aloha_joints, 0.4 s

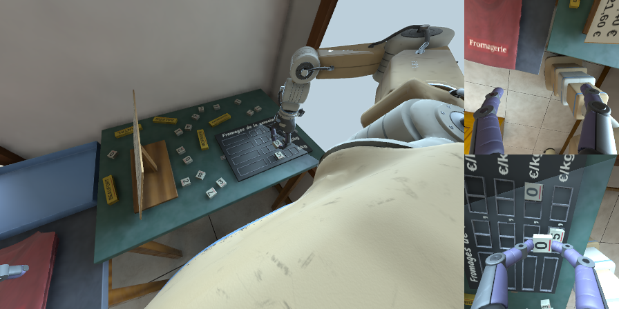R joints 103 79 -116 115 -77 -3 -43, 276 -468 935, -1 0 -100, -98 21 1, 25, tips 0 -20 145, 0 22 146. L joints -35 136 57 132 -71 33 -97, 289 292 1126, 0 0 -100, 0 -100 0, 126, tips 0 75 146, 0 -74 147. Torso joints 570. Base. Head -40 54. Camera 74 -47 1431, 45 -38 -81, -64 -77 0
[-0.607, 2.372, 1.002, 2.308, -1.240, 0.579, -1.698, 1.00, 0.000, 0.075, 0.146, 0.000, -0.074, 0.147, 1.800, 1.371, -2.026, 2.001, -1.342, -0.057, -0.744, 0.20, 0.000, -0.020, 0.145, 0.000, 0.022, 0.146, 0.570, 0.000, 0.000, 0.000, -0.700, 0.936]

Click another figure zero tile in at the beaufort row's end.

[-0.595, 2.355, 1.003, 2.329, -1.244, 0.580, -1.693, 1.00, 0.000, 0.075, 0.146, 0.000, -0.074, 0.147, 1.805, 1.382, -2.023, 2.026, -1.351, -0.064, -0.730, 0.08, 0.000, 0.011, 0.128, 0.000, -0.024, 0.118, 0.570, 0.018, -0.012, -0.082, -0.699, 0.936]
